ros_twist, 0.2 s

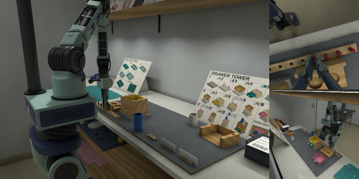R 339 330 42, 1 0 -100, 0 100 0, 9. Base. Camera -213 -849 466, 53 81 -24, 83 -55 -1

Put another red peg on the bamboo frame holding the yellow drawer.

twist: {linear: {x: 0.003, y: -0.002, z: 0.085}, angular: {x: 0.00, y: 0.00, z: -0.04}}
gripper: {position: 0.000}
cmd_vel: {linear: {x: 0.000, y: 0.000}, angular: {z: 0.00}}
